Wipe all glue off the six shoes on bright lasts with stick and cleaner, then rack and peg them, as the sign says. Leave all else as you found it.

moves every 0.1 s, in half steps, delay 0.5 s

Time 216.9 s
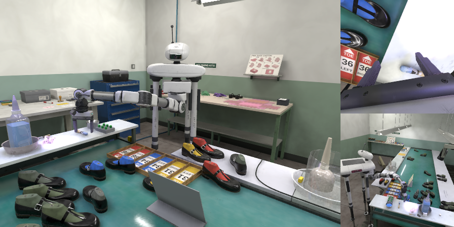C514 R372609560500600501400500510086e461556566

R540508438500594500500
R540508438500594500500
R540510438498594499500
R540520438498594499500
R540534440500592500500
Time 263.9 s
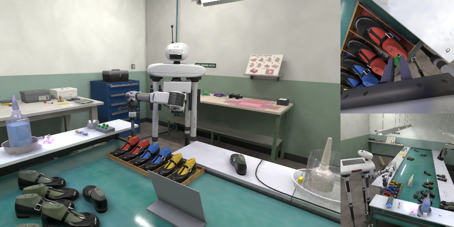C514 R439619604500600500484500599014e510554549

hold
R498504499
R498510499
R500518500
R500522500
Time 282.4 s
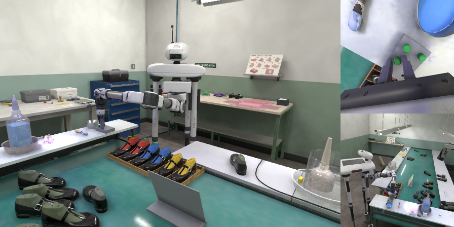C514 R389612595500600500484500599016e472556559

R500476500
R505454498
R537452488
R575472477
R604496467e603500460
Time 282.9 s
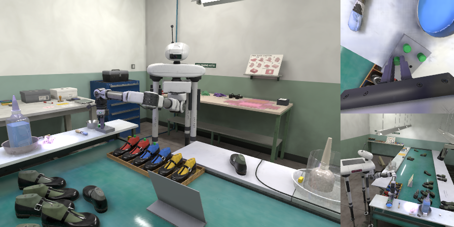C514 R389612595500600500484500599014e472556559

R621514462e618512459
R628526460
R631528459
R631530459
R629530459
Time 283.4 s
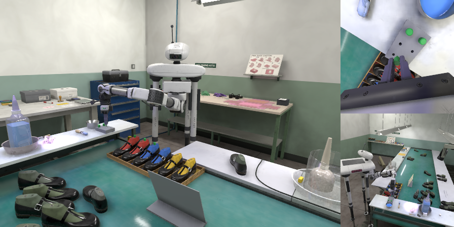C514 R396604592500600500484500599014e480552557

R629530459
R629530459e645534518
R628528460e647540529
R628528460
R629528459
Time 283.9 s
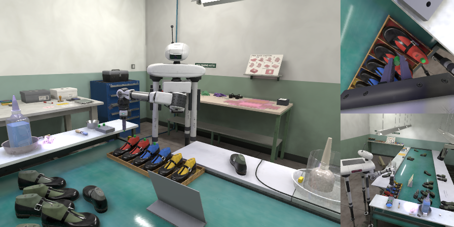C514 R431610580499600500484500599014e513555549

R629530459
R626530460
R620528464
R599520471
R570514477
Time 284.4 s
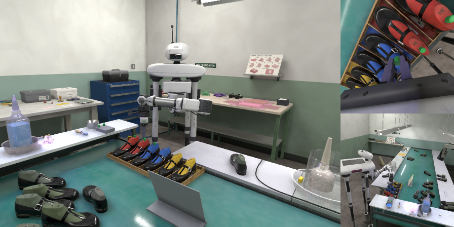C514 R464618569499600500484500599014e550564554

R537508486
hold
hold
R500500500
hold
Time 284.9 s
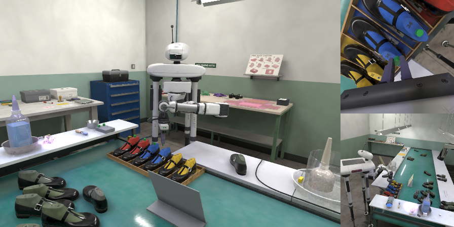C514 R493624560499600500484500599014e581573575

R500506500
R500514500
R500522500
R502524501e502520501
R501524503
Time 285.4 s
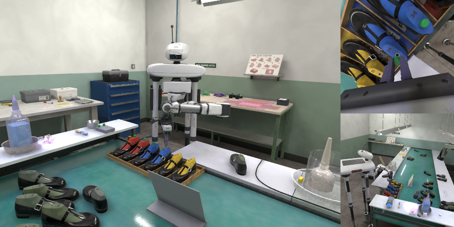C514 R496625559500600500484500599014e584573579

R501522503
R501516503
R502506501
hold
hold
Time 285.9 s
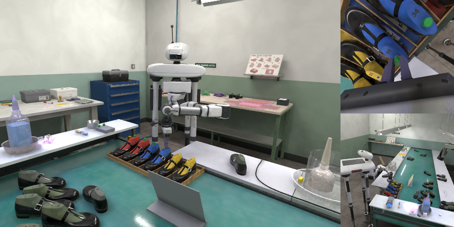C514 R496629559500600500484500599014e585576579

R502500501500500500516
hold
hold
hold
R500500500
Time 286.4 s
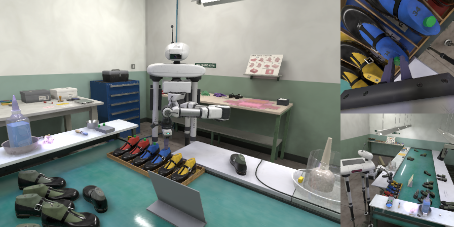C514 R497632559500600500484500599014e585578579

hold
hold
R500486500
R497470501
R480458507
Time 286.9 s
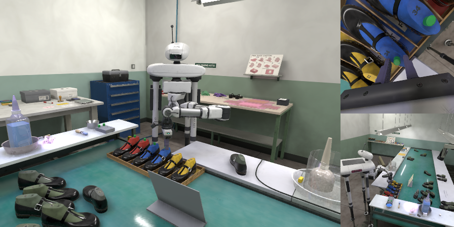C514 R497632559500600500484500599030e585578580

R457454518
R426458532
R400466544
R385472551
R380476551
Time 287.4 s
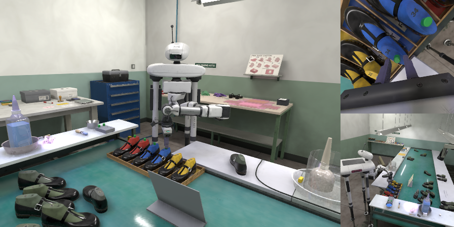C514 R496628559500600500484500599030e585576579

R380478551
R380480551
R380480551
R380480551e357476466
R380480551
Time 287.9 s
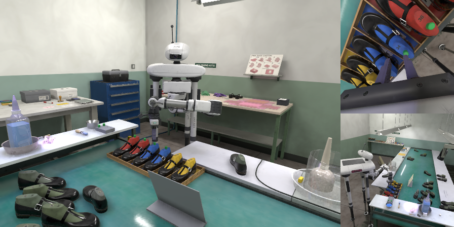C514 R474619569500600500484500599030e567567563

R380480551
R380480553
R380478553
R380480551
R381478549
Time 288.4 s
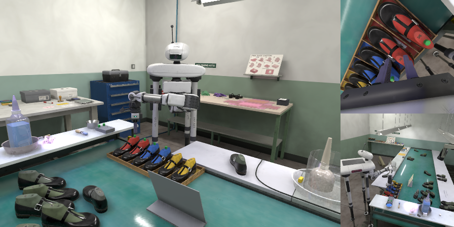C514 R443613583500600500484500599030e531557550

R381480549
R386480549
R404484539
R429488529
R460494515
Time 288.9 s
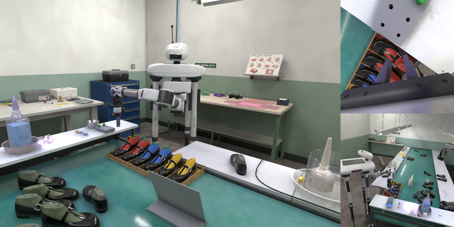C514 R415608596500600500484500599030e494551552

hold
R499500497
hold
hold
hold
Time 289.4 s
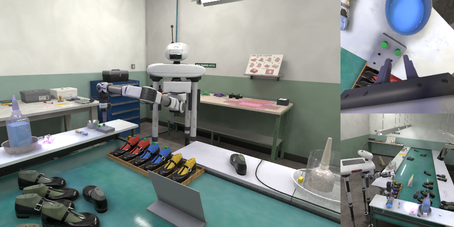C514 R388604608500600500484500599030e468550564

R499518497
R499536497
R498542499
R498532499500500500470
R500522500
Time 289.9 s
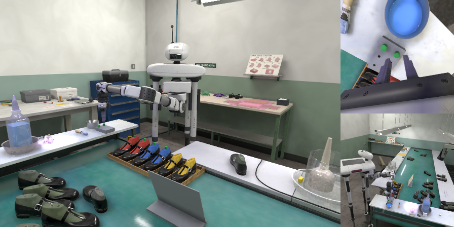C514 R388604608500600500484500599030e467550565

R500512500
R500504500
hold
hold
hold
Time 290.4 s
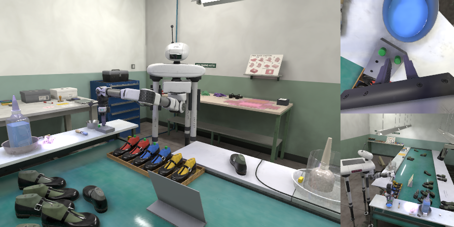C514 R387611608500600500484500599030e466553564

hold
hold
R500476500
R505454498
R534452483e535484485
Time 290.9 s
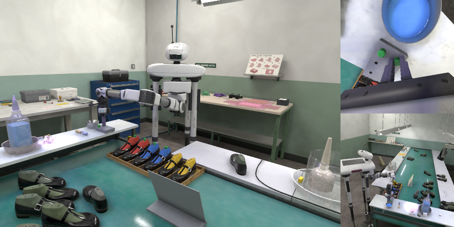C514 R387612608500600500484500599013e466554563

R571466465
R601488448
R616506441
R623518439
R626520438
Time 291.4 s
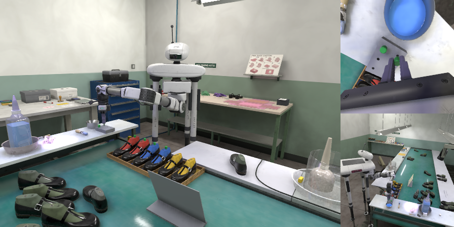C514 R388606608500600500484500599013e467551564

R626522438
R626522438
R624522438e643534494
R624522438
R624522438
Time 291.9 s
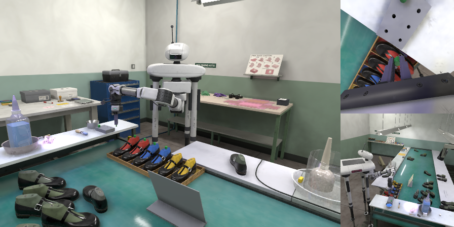C514 R415606593499600500484500599013e493550553

R626522438501500498500
R625520440
R623520439
R623520439
R624522438
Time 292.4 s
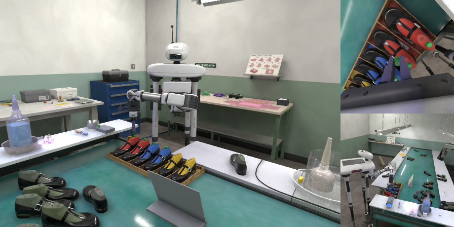C514 R447611577499600500484500599013e530557549

R624520438
R622522437e585542581
R619524440
R613530444
R587536456
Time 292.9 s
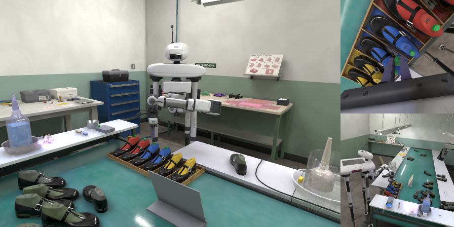C514 R479616561499600500484500599013e566566563

R555538472
R525524486
R508508495
hold
hold
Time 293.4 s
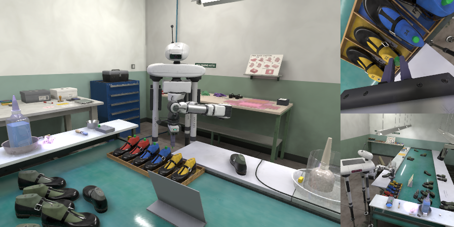C514 R509623545499600500484500599013e588576583

R500508500
R503514499
R503520499
R501522498
R500524500
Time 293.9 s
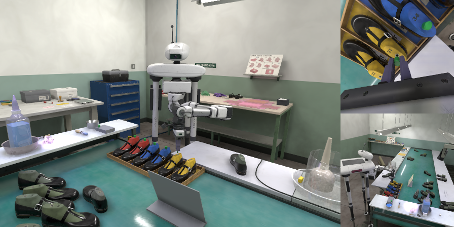C514 R514627542500600500484500599013e591579588

R501524503
R501516503
hold
hold
R500502500500500500517
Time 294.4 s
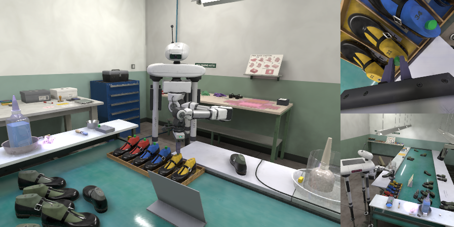C514 R514631542500600500484500599013e591581588

hold
hold
hold
R500496500
R500482500
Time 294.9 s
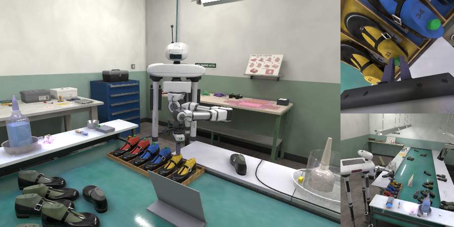C514 R514634542500600500484500599013e592583589

R497468501
R478458509
R452454520
R419460534
R397470542
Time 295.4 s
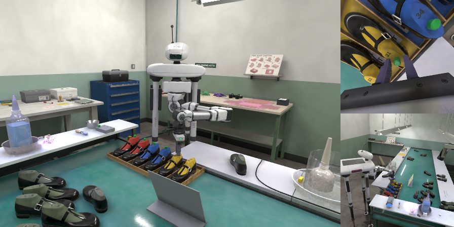C514 R514633542500600500484500599030e592583589

R384476548e429478416
R381480549
R381482549
R381482549
R381482549
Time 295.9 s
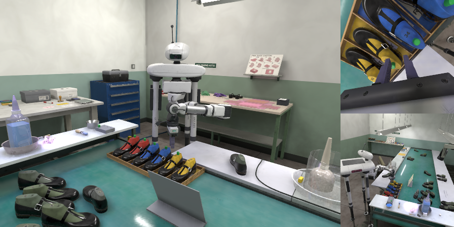C514 R502623548500600500484500599030e588577583

R379482549
R379482549
R381480549
R381480549e368482465
R381482549e365482477
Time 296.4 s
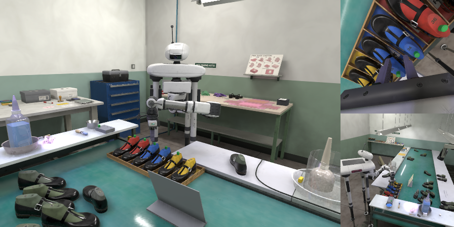C514 R472618561500600500484500599030e565569561

R381482549
R381482549
R381482549
R381482549
R381480549
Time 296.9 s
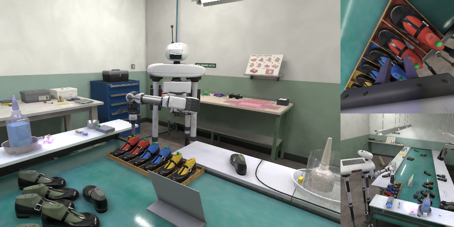C514 R441613574500600500484500599030e531561549

R382480548
R382482546
R390484544
R409486537
R437490526
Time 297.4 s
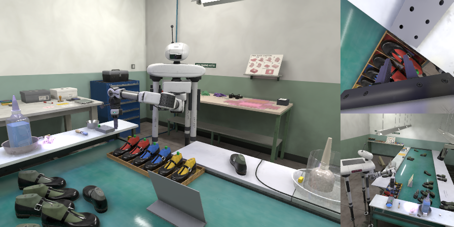C514 R411608587501600500484500599030e497556550

R466494511
hold
hold
hold
hold
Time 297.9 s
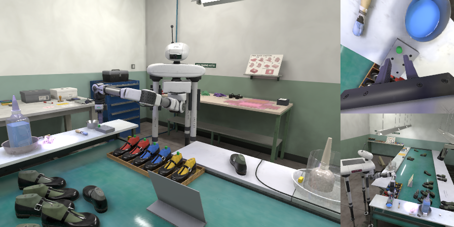C514 R384604599501600500484500599030e468554562

R503518499
R503534499
R503540499
R502534501500500500470
R500522500
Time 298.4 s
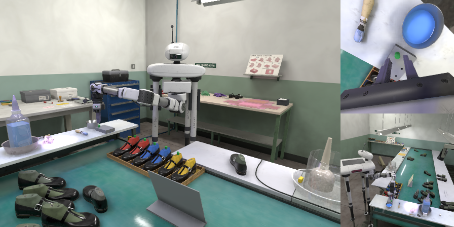C514 R381604600500600500484500599030e464554565

R500512500
hold
hold
hold
hold
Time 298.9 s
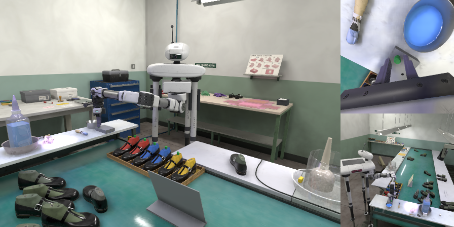C514 R382611600500600500484500599030e465557564

hold
hold
R500476500
R505454498
R533450485e533484485
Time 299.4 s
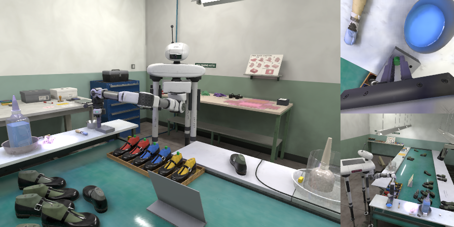C514 R382612600500600500484500599014e465557563

R568466468
R599490452
R614506447
R621518445
R624520444
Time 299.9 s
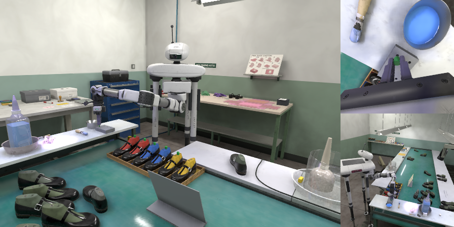C514 R383606600500600500484500599014e465555564

R624522444
R624522444
R622522443
R622522443e637532500
R622522443
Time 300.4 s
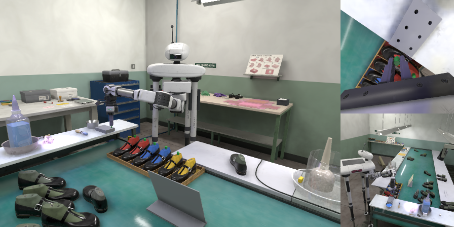C514 R409606587499600500484500599014e489554552

R622522443
R622520443
R622520443
R622520443
R622520443
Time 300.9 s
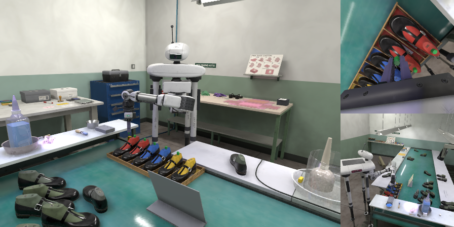C514 R440611572499600500484500599014e524559548

R621520445
R621520445e594534574
R622522443e580538573
R622522443e569532573
R622520443
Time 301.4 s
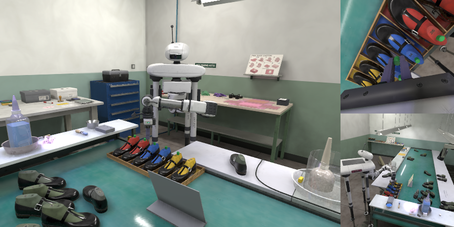C514 R471616556499600500484500599014e559567558

R619520444
R617518444
R613520449
R593516456
R567512470
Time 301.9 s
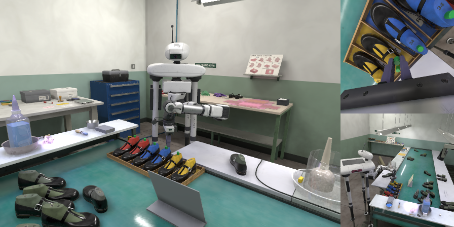C514 R503622541500600500484500599014e583576577

R534506483
hold
hold
hold
hold
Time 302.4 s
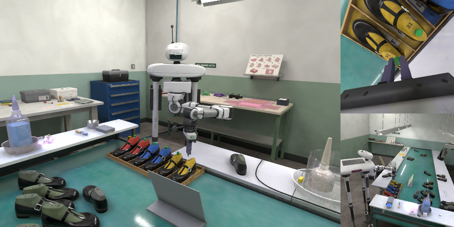C514 R530626528499600500484500599014e593580591

R500506500
R500512500
R500518500
R500522500
R501526503
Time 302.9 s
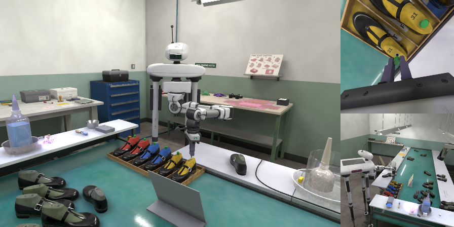C514 R533627527500600500484500599014e594581593

R501524503
R501516503
hold
hold
hold
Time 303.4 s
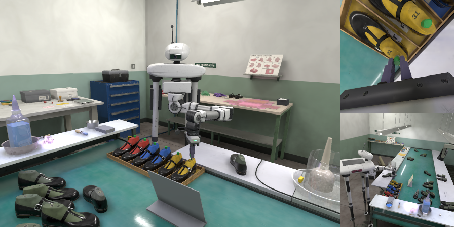C514 R533631527500600500484500599014e594582593

R500500500501500498516
hold
hold
hold
hold
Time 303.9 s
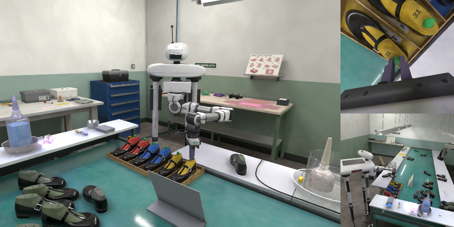C514 R533634527500600500484500599014e594584594

hold
R500492500
R500476500
R500458500
R500444500
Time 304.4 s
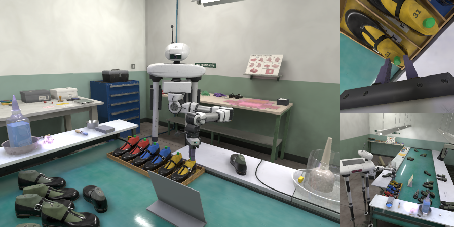C514 R533634527500600500484500599030e594584593

R500432500502500501530e497454497
R500418500e497426503
R500420500e495420507
R500436500e495440507
R500462500
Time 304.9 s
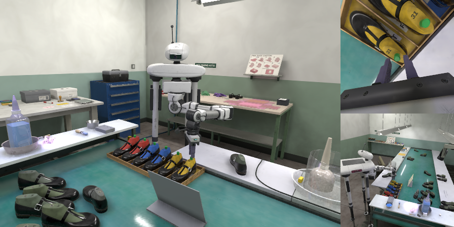C514 R533628527500600500484500599030e594581593

R500484500
hold
hold
hold
hold
